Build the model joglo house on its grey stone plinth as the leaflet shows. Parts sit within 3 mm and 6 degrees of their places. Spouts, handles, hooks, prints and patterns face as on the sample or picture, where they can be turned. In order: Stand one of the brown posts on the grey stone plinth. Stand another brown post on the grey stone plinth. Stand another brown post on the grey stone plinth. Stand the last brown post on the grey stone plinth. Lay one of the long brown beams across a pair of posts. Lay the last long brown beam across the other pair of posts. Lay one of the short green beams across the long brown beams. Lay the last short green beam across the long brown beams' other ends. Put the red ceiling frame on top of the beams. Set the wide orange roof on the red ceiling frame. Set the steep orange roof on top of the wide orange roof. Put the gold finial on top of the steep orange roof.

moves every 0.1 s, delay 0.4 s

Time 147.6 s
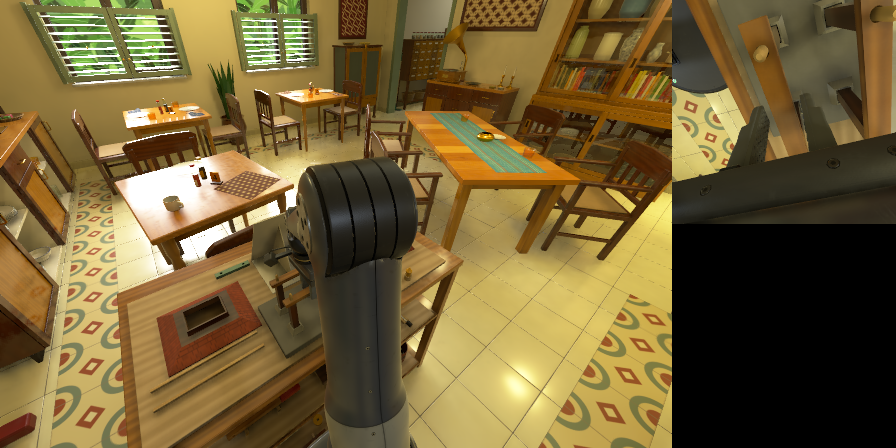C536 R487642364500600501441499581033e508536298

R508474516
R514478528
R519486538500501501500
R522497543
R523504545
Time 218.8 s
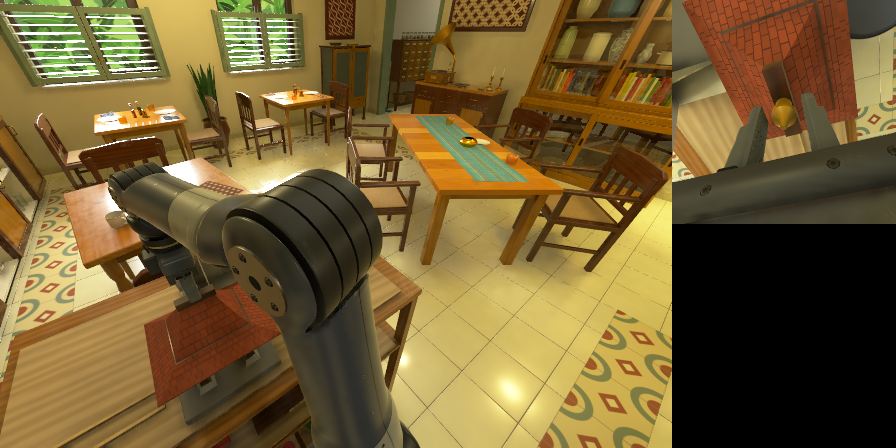C536 R431607336499600500559501419037e498534285

R542485512500500500537
R546488513
R546490513
R546491513
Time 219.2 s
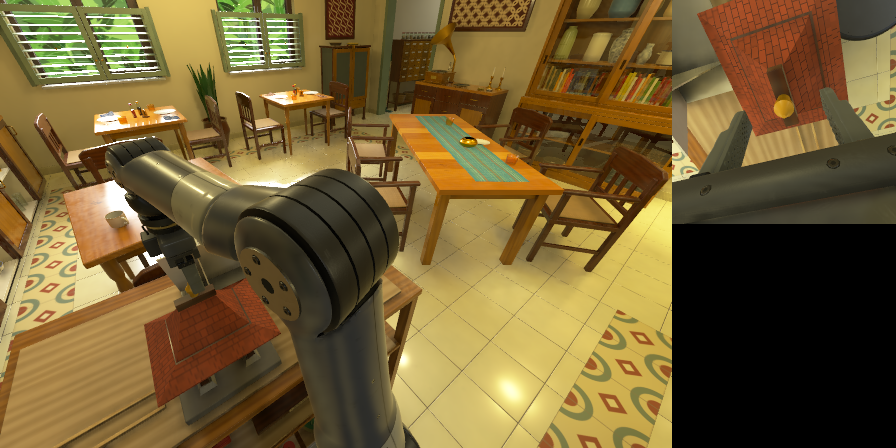C536 R436597337499600501559501419073e502533283

R543493512
R538497511
R525502507
R514506504
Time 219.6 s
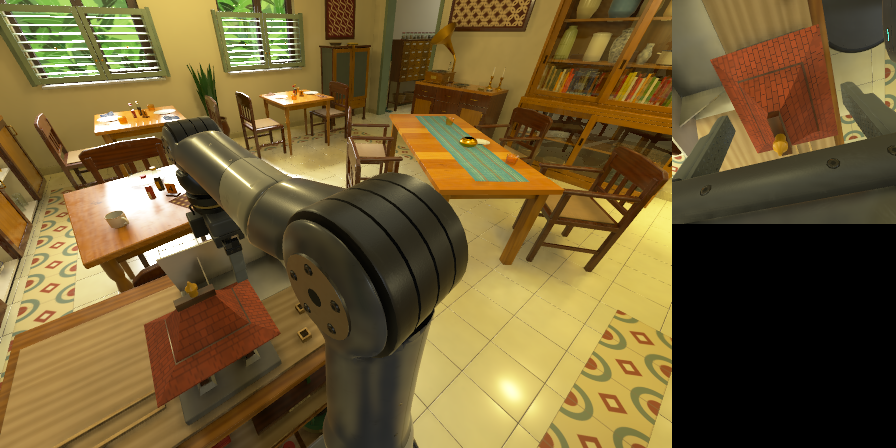C536 R455592342499600500559501419109e511532278

R506505502500500500500
hold
hold
hold
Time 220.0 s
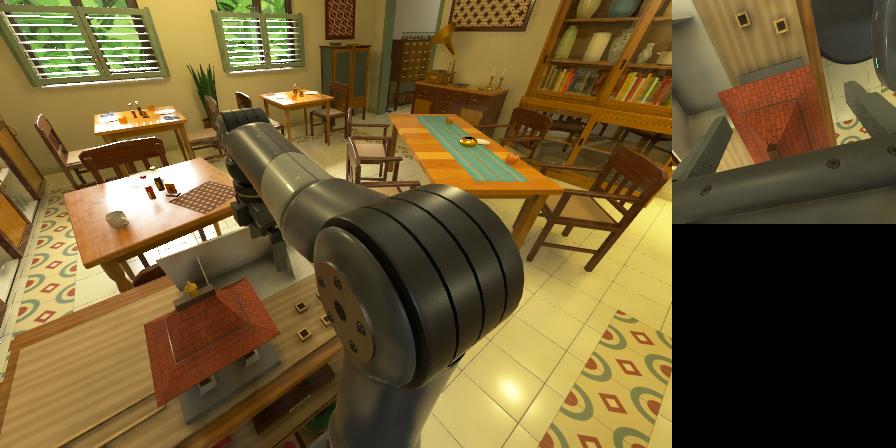C536 R471591347499600500559501419110e515531274

hold
hold
R500500500
hold
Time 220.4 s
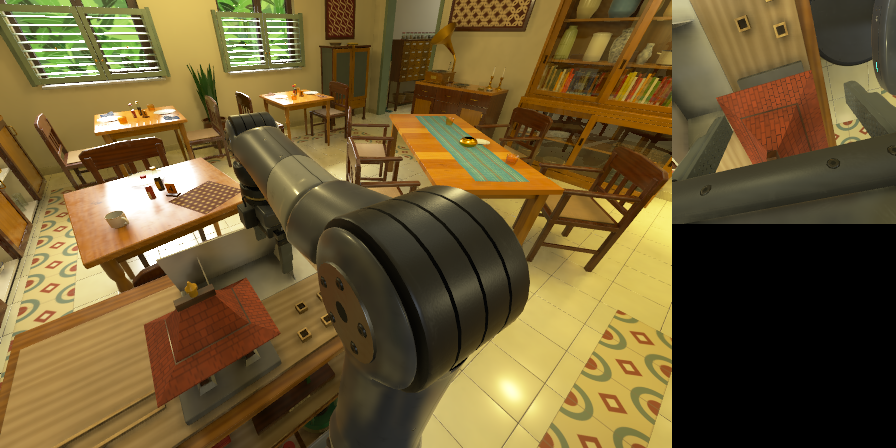C536 R472592347499600500559501419110e515531274

hold
hold
hold
hold
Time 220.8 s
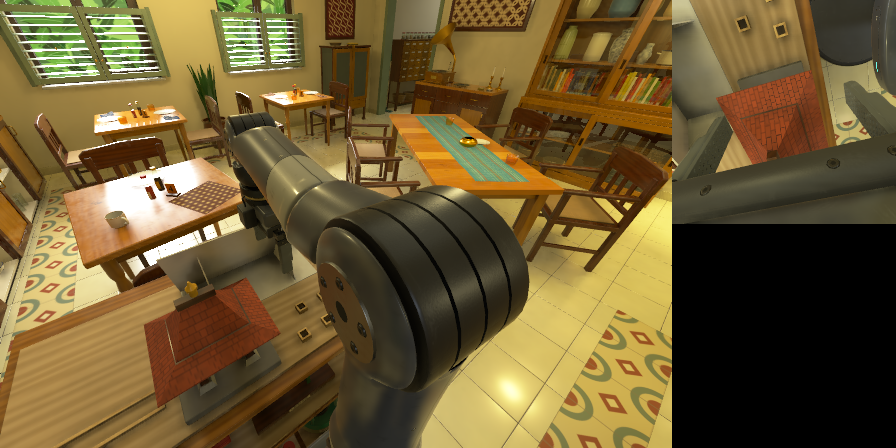C536 R472592347499600500559501419110e515531274

hold
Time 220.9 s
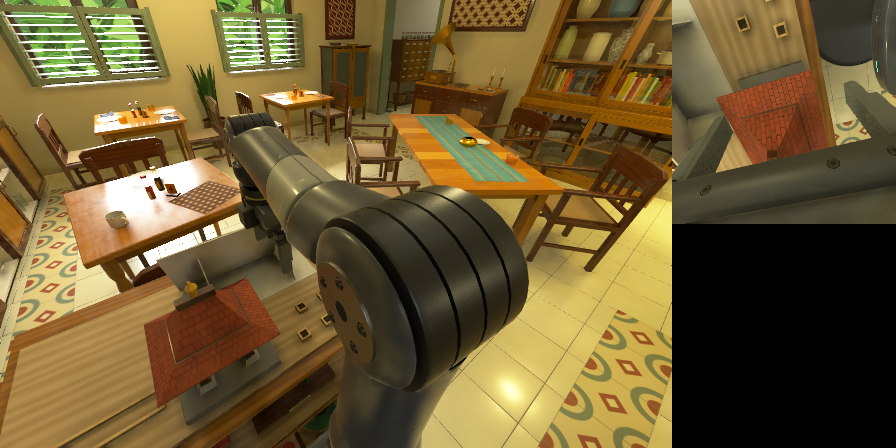C536 R472592347499600500559501419110e515531274

hold
hold
R500500500
done
